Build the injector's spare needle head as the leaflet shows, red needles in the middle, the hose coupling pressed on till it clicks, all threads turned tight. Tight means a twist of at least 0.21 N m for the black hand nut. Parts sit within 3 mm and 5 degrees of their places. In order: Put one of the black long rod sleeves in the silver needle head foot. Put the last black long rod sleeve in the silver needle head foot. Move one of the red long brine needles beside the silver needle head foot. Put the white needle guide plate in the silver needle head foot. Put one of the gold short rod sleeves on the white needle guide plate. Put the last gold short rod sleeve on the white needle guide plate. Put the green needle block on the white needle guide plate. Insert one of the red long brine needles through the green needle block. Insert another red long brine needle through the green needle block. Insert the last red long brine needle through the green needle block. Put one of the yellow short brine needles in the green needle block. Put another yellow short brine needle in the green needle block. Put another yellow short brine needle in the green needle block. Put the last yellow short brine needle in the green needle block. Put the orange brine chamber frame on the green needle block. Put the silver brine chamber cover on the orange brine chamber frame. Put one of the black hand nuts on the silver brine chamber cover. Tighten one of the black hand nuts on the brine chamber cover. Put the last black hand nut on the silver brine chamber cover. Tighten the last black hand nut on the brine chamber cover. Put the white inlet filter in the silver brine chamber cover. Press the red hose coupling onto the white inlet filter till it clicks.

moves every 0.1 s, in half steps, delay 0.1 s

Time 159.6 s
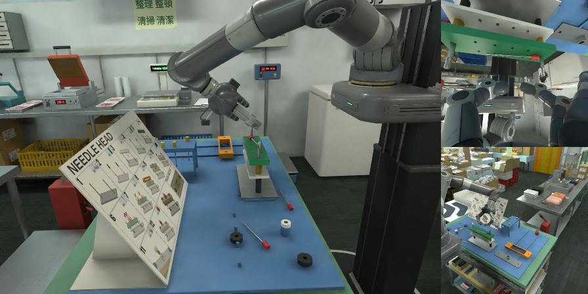C520 R526562470573567515483497598020t500477658i530624657m500521660r470625657e554478413

R501504519502560535500
R501506519508560533500
R501506519512560533500
R502506518515558533500
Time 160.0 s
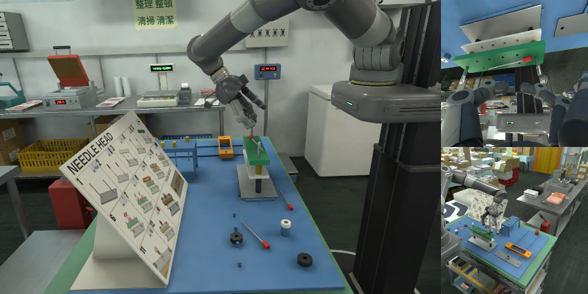C520 R525564474553584486530497595020t500477658i530624657m500521660r470625657e554469418

R502506518518558531500e533488473
R501506516522558526500
R502506513526558524500
R501506512529558522500
